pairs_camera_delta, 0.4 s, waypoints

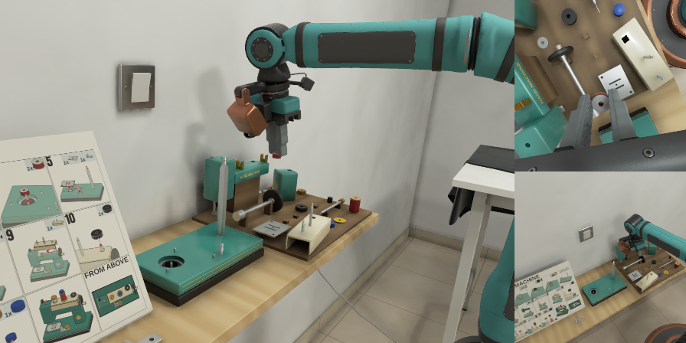R 46 -50 962, 9 91 40, 65 25 -72, 20. Base. Camera 405, 7 -96 -27

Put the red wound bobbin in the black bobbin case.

position x=-59 y=+26 z=-107 rotation rx=-2.7 ry=+26.9 rz=+7.7 grip=-8 | base forward=+0 left=+0 turn_left=+0.0
